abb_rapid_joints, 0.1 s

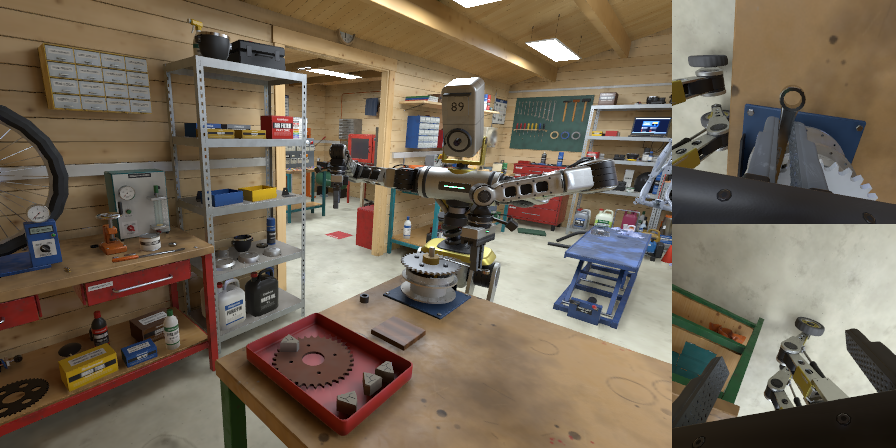R joints 97 107 -72 125 -77 111 80, 239 -436 211, 0 0 -100, -86 -51 0, 110. L joints 115 42 -114 114 -78 79 -37, 397 167 131, 1 5 -100, 97 -24 0, 12. Torso joints 419. Base. Camera 1424 364 500, -80 -54 -26, -57 82 3
T_ROB_R: MoveAbsJ [97.3,106.6,-71.9,125.2,-76.6,111.3,80.0], vmax, fine, tool0;
T_ROB_R: g_MoveTo 109.8;
T_ROB_L: MoveAbsJ [114.9,41.9,-114.4,114.3,-77.8,78.6,-36.8], vmax, fine, tool0;
T_ROB_L: g_MoveTo 12.0;
Set_torso [418.6];
Set_base [0.0,0.0,0.0];

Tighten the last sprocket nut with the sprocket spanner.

T_ROB_R: MoveAbsJ [97.4,106.6,-71.9,125.3,-76.6,111.4,80.1], vmax, fine, tool0;
T_ROB_L: MoveAbsJ [115.8,44.5,-114.4,114.9,-77.6,79.7,-38.5], vmax, fine, tool0;
T_ROB_L: g_MoveTo 0.2;
Set_base [-0.1,0.0,0.0];
